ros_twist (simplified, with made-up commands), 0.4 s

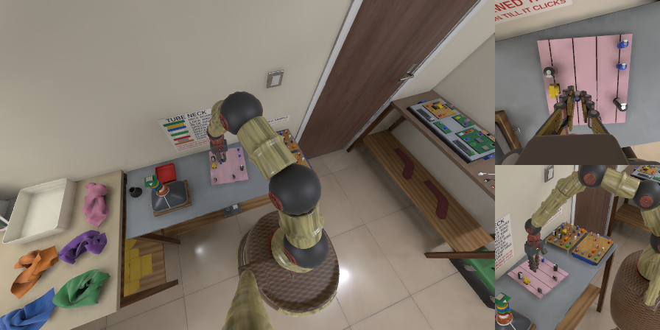R 605 213 89, 1 0 -100, -7 -100 0, 13. Camera 44 181 1001, 47 -11 -88, -22 -97 0

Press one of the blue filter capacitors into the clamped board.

twist: {linear: {x: -0.014, y: -0.179, z: 0.042}, angular: {x: 0.01, y: 0.00, z: -0.58}}
gripper: {position: 0.000}
